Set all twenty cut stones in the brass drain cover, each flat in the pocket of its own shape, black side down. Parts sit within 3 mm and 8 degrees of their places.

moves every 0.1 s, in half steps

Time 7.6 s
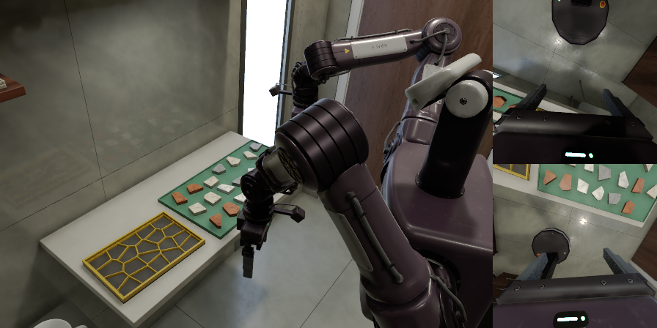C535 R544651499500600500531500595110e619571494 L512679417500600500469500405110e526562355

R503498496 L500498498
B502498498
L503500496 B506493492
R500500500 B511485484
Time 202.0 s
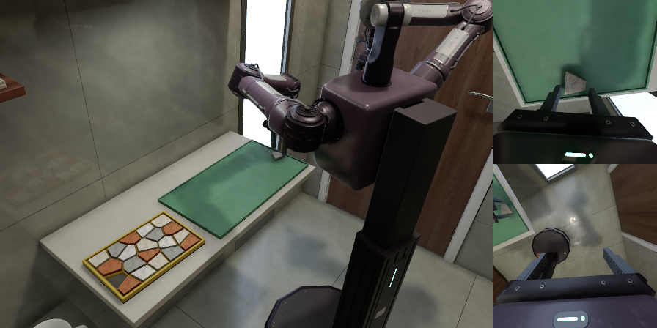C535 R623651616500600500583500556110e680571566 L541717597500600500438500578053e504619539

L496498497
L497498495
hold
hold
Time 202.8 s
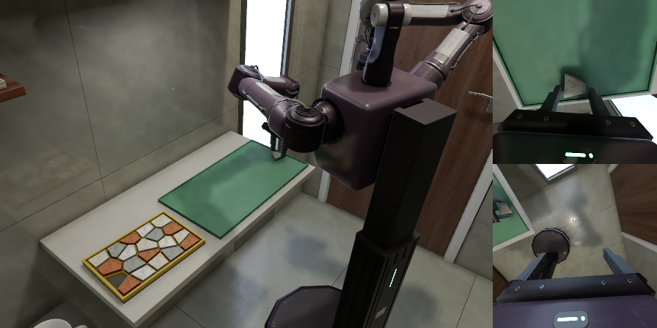C535 R623651616500600500583500556110e680571566 L540720596500600500438500578053e504620539

L498510498
L500504498
hold
hold
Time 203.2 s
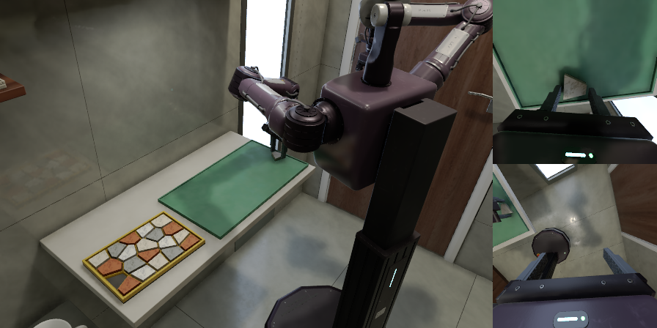C535 R623651616500600500583500556110e680571566 L540721596500600500438500578053e504621539

L499498496500500500481
hold
hold
hold
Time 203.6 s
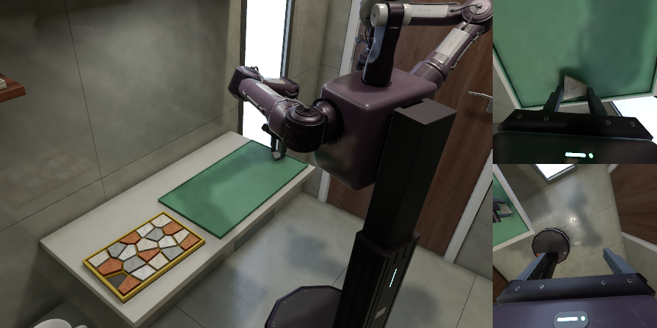C535 R623651616500600500583500556110e680571566 L540721596500600500438500578043e504621539

hold
hold
hold
hold
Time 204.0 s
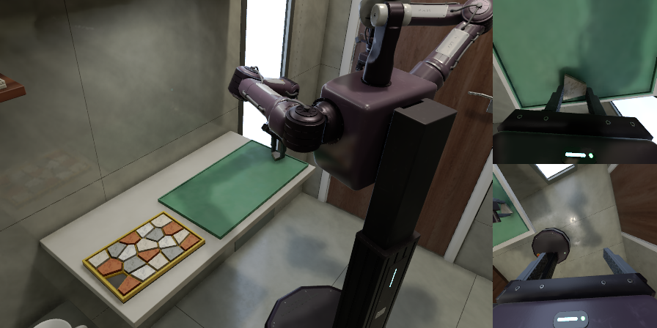C535 R623651616500600500583500556110e680571566 L540721596500600500438500578043e504621539

L500486498
L499472496
L492468486500502500500
L482472474500504500500
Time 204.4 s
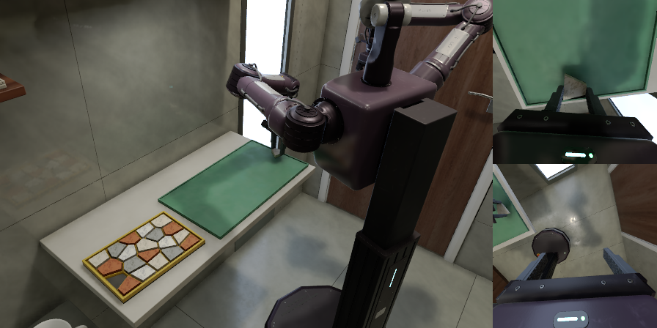C535 R623651616500600500583500556110e680571566 L539716595500600500439500579043e503619538

L469476456500510500500
L458482440500514500500
L445490423500518500500
L437494411500520500500
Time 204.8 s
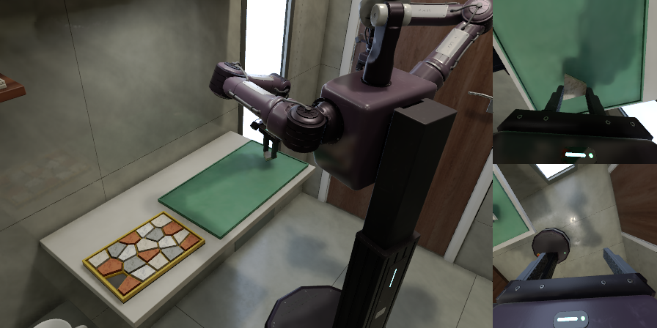C535 R623651616500600500583500556110e680571566 L529713581500600501448499585043e490615528

L430496402498522500500e431480421
L427498397498524500500e435482411
L427498397500526500500e442486404
L427500397500526500500e449488397
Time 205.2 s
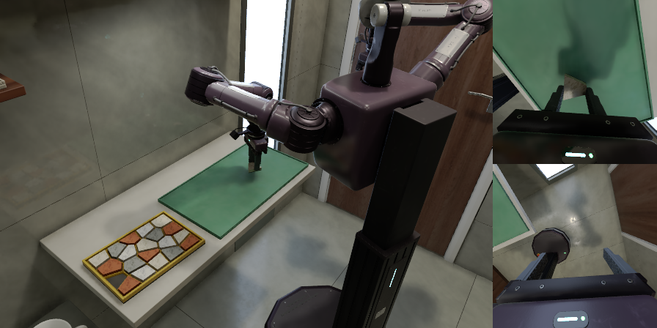C535 R623651615500600500583500557110e680571566 L513713559500600501465499594043e475611508

L425500397498524500500e455492388
L425498395498524500500e466496384
L427498395500524500500e477500378
L429500398500524500500e485520367
